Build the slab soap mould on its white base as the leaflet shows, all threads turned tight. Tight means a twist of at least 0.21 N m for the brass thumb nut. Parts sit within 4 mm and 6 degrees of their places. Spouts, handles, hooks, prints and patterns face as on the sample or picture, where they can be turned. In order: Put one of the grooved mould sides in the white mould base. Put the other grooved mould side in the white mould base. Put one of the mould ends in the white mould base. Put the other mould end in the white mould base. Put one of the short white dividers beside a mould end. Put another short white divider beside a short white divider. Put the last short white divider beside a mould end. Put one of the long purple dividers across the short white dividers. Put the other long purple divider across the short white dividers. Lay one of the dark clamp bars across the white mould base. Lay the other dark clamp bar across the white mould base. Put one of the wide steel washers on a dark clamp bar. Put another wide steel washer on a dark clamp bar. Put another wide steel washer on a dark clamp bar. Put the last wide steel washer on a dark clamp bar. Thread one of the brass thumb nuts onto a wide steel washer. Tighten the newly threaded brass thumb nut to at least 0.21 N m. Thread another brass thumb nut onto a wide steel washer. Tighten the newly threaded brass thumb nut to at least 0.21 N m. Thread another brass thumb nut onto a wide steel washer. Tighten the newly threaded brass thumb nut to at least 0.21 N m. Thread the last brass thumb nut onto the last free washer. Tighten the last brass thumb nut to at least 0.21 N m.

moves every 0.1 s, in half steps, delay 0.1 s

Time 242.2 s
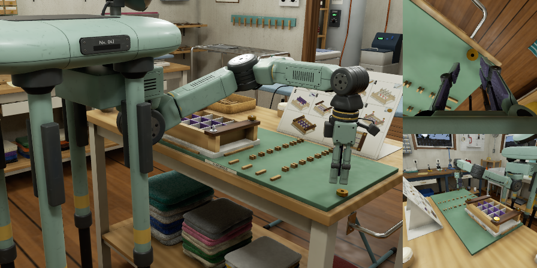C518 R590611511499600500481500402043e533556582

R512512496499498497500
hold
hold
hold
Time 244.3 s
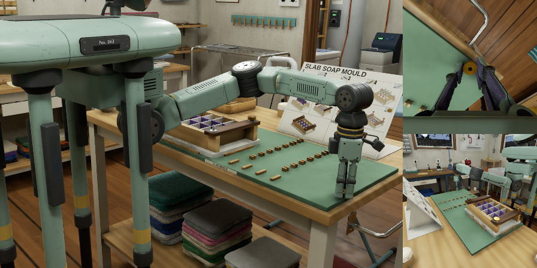C518 R593620510500600500483500401027e536561580

R485458512500488500500
R471436524500476500500
R446418544500460500500e459466550
R425410564499444502500e445468569
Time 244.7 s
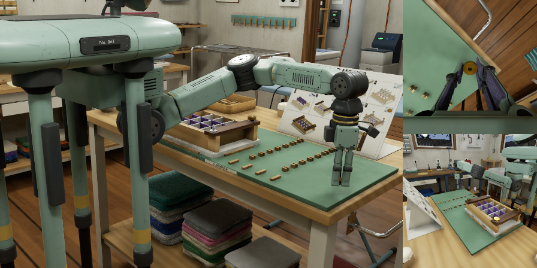C518 R589610513501600500494500400027e533556583

R409408578499430502500e429464581
R402414583501424503500e423470582
R397432587501422503500e412472582
R396456588501420503500e403478581
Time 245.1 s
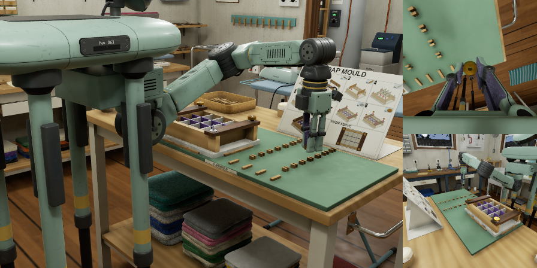C518 R570592528501600500541499409027e519550598

R396480588501420503500e403498581
R400494586500422504500e399506576
R400500586500422504500e381498567
R397500587501420503500e364490557
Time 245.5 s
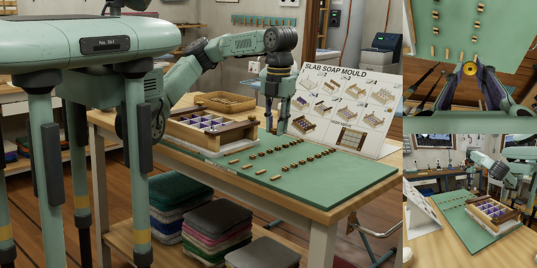C518 R550588546501600500583499445027e499548615

R398500585501422503500e356492547
R397500589499420502500e343496537
R398500588499422502500e341502524
R401502584501424503500e343508511
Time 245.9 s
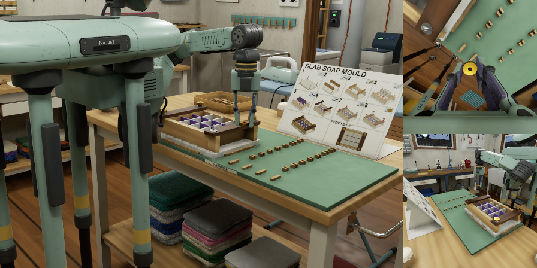C518 R529588564501600500600499497027e469547625

R413506571501434503500e358504494
R430512560499446502500e377502482
R455516538499466502500
R476516520499480502500
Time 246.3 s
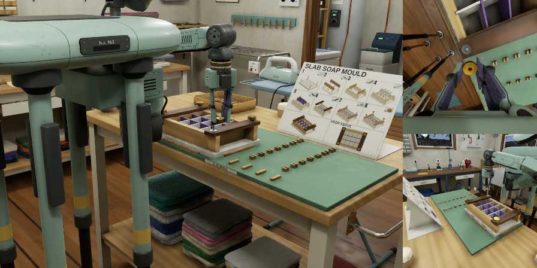C518 R513590578501600500592499539027e440548625

R493512507
hold
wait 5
R499500502
R497502505
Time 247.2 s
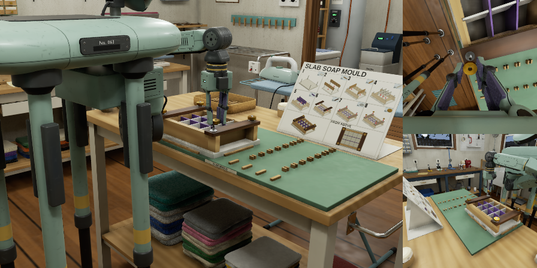C518 R511592579500600500590500544027e434549624

R494502513
R492502516
R493502515
R496504510
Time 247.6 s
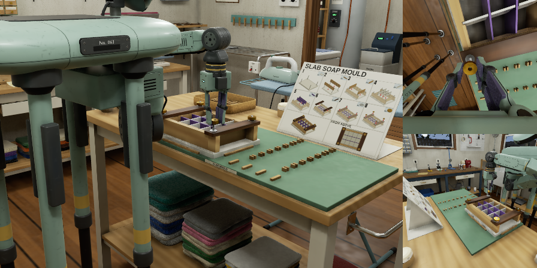C518 R510592581500600499590500543027e433550624

R498506503
R499508502
R500508500
R500506500
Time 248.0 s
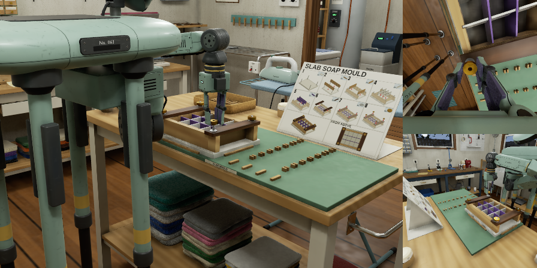C518 R509594582500600500590500544027e431551624

hold
hold
hold
R501506498
R501514498
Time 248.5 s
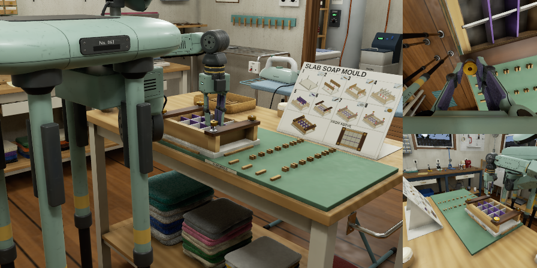C518 R509594583500600500590500544027e431552625

R500518500
R500514500500506500500
R500508500500530500500
R501504498500560500500e526544526
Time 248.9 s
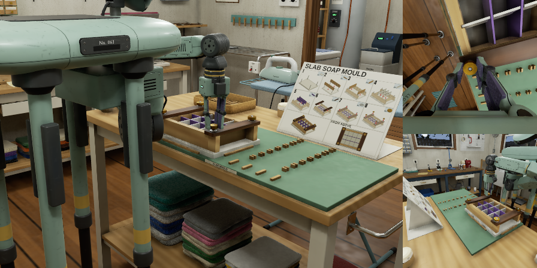C518 R509597582500600500591500543027e431553625

R503504499500590500500e526542523
R503504499500612500500e515526514
R503504499500624500500e501504503
R501504498500628500500e498498499
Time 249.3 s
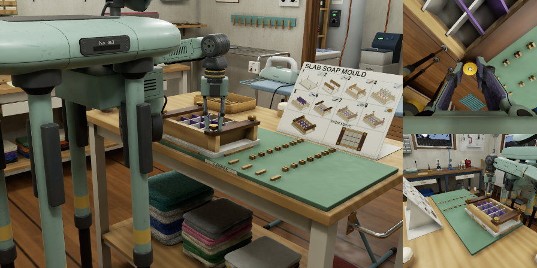C518 R510597583500600500599500488027e435559629

R501504498500626500500e500500500
R501504498500628500500e505506503
R501502498500628500500e504508505
R501502498500628500500e505506503
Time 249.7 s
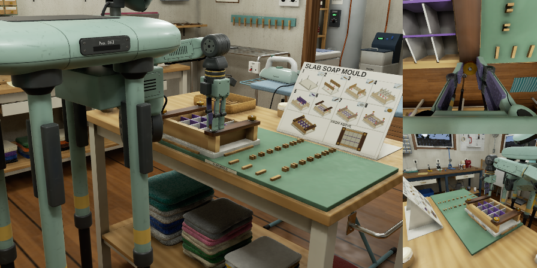C518 R510597583500600500554500416027e436559629

R501502498500628500500e498498499
R499502497500624500500e497496498
R499502497500628500500e498498499
R499502497500628500500e500500500
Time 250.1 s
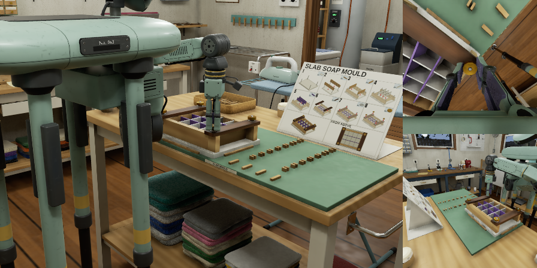C518 R510597582500600500470500405027e436559629

R499502497500624500500e500500500
R499502497500624500500e502502501
R498502499500626500500e502504501
R498502499500626500500e497496498
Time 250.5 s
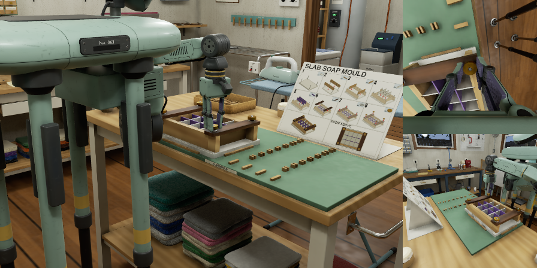C518 R510597582500600500412500453027e436559629

R498502499500624500500e497496498
R498502499500626500500e500502500
R500502500500624500500e503506502
R500502500500626500500e498500499
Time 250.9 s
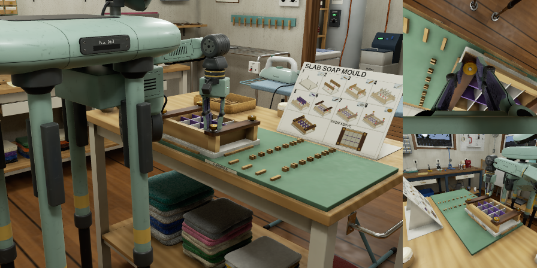C518 R510597582500600500412500547027e436559629

R500500500500628500500e496498500
R500500500500624500500e500500500
R500500500500606500500e510520511
R500500500500584500510
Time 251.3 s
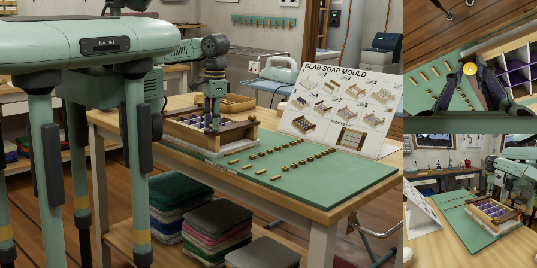C518 R509597582500600500470500595027e436559629

R500500500500548500500
hold
hold
hold
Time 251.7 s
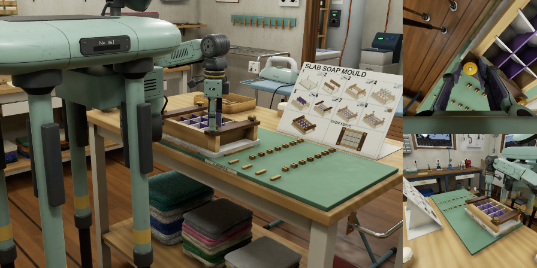C518 R509597582500600500519500598037e439564631

hold
R500500500500472500500
R503500499500440500500e474458481
R503500499500410500500
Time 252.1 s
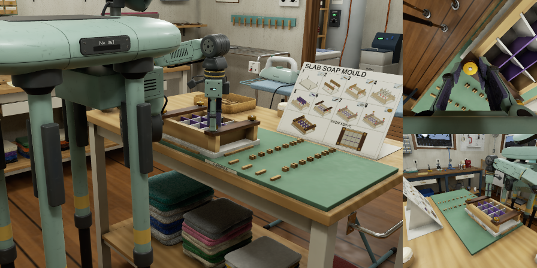C518 R510597582500600500506500600037e438563631

R500498500500392500500e455426458
R499498502500382500500e464442466
R500500500500378500500e483470482
R503500499499382497500e496494495
